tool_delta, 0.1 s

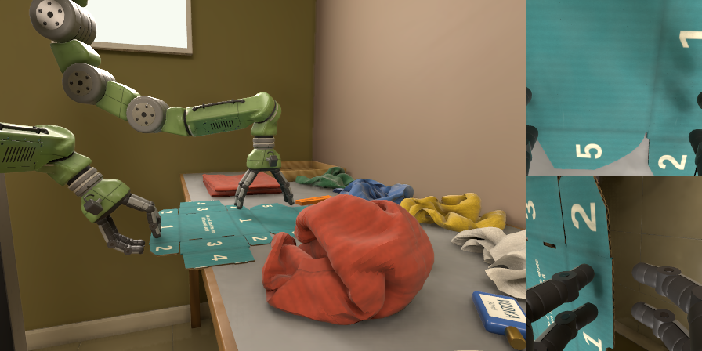R -249 233 629, 61 77 19, -73 64 -22, 29, tips 18 -23 147, 18 22 147, -18 22 147, -18 -22 147. L 3 207 848, 1 100 0, -96 1 -28, 126, tips 18 74 147, 18 -74 147, -18 -74 147, -18 74 146. Base. Camera 241, 0 16 99, 100 0 0

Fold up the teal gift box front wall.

R495489510500501502498t500502500i500498500m500498500r500502500 L497491514502500500500t500500499i500500500m500500499r500500500 B500500500
